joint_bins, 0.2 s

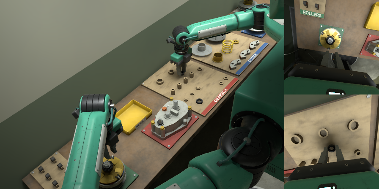R joints 76 48 -86 97 -100 85 -127, 602 -269 28, 0 0 -100, -7 -100 0, 25. L joints 94 76 -87 127 -85 95 51, 439 359 175, 0 0 -100, -1 -100 0, 19. Torso joints 611. Base. Camera -32 628 880, 54 -51 -67, -75 -66 -10

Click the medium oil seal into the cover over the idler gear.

134 124 133 139 133 139 163 29 128 128 128 128 128 128 128 43 128 128 128 128
